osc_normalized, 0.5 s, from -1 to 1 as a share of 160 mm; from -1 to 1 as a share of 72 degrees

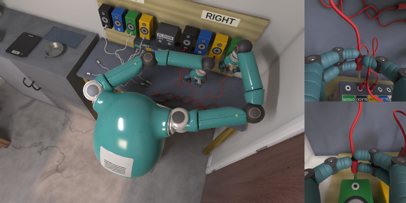R 473 -395 1105, 19 1 -98, -3 100 0, 4, tips 0 -14 130, 12 5 132, -12 10 131. L 400 -223 1002, 12 21 -97, -32 93 16, 4, tips 0 17 131, 12 -3 132, -12 -4 133. Base. Camera -293 -224 1978, 43 16 -89, 36 -93 1

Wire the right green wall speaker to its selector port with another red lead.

[0.000, 0.000, 0.000, 0.000, 0.000, 0.000, 1.00, 0.000, 0.000, 0.000, 0.000, 0.000, 0.000, 0.000, 0.000, 0.000, 0.328, 0.143, -0.128, 0.029, 0.009, -0.285, 1.00, 0.000, 0.000, 0.000, 0.000, 0.000, 0.000, 0.000, 0.000, 0.000, 0.000, 0.000, 0.000]
